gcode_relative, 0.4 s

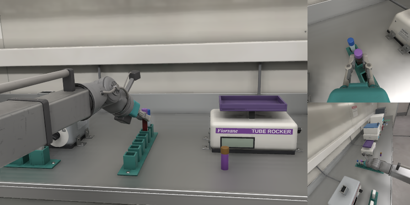R 821 471 981, 80 30 -53, 35 -94 0, 15. Camera 311 -313 1237, 56 80 -22, 81 -58 -4

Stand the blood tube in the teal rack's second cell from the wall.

G91 G1 X-0.3 Y-0.2 Z-7.3 A0.0 B0.0 C0.0 S11.3
